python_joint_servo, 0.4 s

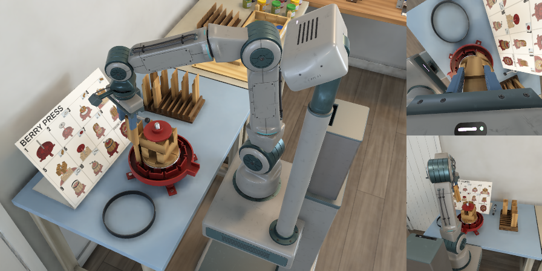R joints 10 1 33 105 -5 70 -45, 445 136 327, 10 -4 -99, 93 -36 11, 39. Torso joints 456. Base. Camera -96 795 1146, 28 -62 -73, -91 -40 0
arm.servo_j([0.181, 0.018, 0.569, 1.825, -0.092, 1.227, -0.789])
arm.gripper.move(0.039)
torso.move(0.456)
base.move(0.000, 0.000, 0.000)

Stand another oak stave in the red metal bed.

arm.servo_j([0.171, 0.060, 0.562, 2.052, -0.123, 0.958, -0.788])
arm.gripper.move(0.029)
